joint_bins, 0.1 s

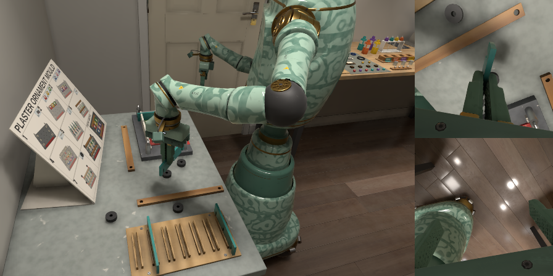R joints 7 5 22 102 134 135 109, 355 -384 -9, 0 0 -100, 0 -100 0, 110. L joints 24 81 -36 112 103 -93 -49, 355 438 120, -1 0 -100, 97 -26 -1, 5. Torso joints 376. Base. Camera 201 1098 679, 6 -82 -58, -99 -13 8

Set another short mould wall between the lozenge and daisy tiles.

128 128 128 128 128 128 128 255 141 111 122 128 129 108 131 0 128 128 128 128
